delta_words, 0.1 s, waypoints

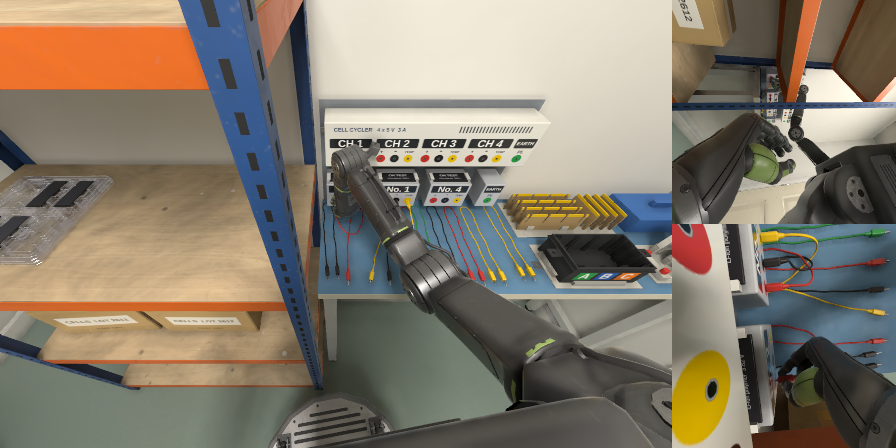R 2 528 561, -49 63 60, 55 76 -35, 0, tips 4 44 120, 16 60 126, 6 45 63, -10 43 56, -22 42 51. L -217 562 -59, 75 -66 5, -7 -15 -99, 10, tips 15 -34 125, 21 -59 126, 4 -59 126, -13 -60 122, -28 -62 109. Base. Head -9 49. Camera 609, 0 75 66, 100 0 0

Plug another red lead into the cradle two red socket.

R left 5 up 2 away 9 tipaway 1t513519492i505470485m500500500r500500500l500500500 L right 0 close 1t500500500m500500500r500500500l500500500 B500500500 E502500
